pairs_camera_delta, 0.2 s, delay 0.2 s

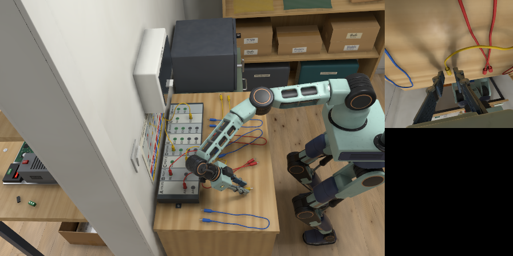R 212 248 1368, 69 39 60, -15 -74 65, 28. Base. Camera 2005, -10 -65 -75

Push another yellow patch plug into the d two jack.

position x=+1 y=+4 z=+5 rotation rx=+0.0 ry=-0.1 rz=+0.0 | base forward=+0 left=+0 turn_left=+0.0
